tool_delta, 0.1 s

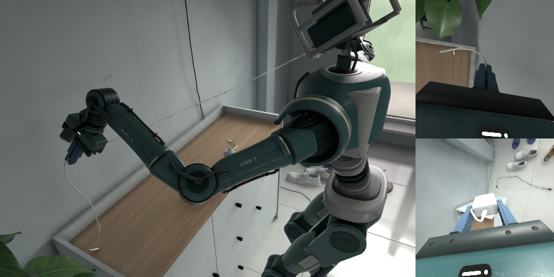R 573 433 1638, -30 88 37, 86 42 -28, 53. L -405 421 668, -63 77 4, -65 -56 51, 3. Base. Camera 809, -4 50 86, 100 8 0

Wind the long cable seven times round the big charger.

R503501500500500500491 L501500500500500500501
